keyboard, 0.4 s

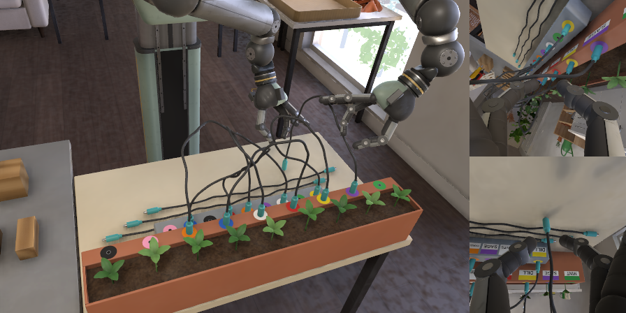R 161 619 839, 29 86 -43, 81 2 59, 28, tips 0 -23 145, 23 98 133, 0 22 146, -23 98 133. L 294 479 659, -62 76 -19, 65 37 -66, 22, tips 0 21 145, 23 -102 129, 0 -19 146, -23 -102 129. Base. Camera 711, 4 64 77, 100 -7 0

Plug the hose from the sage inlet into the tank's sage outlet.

R> d15 f27 s19 k5 e5 l2 x1
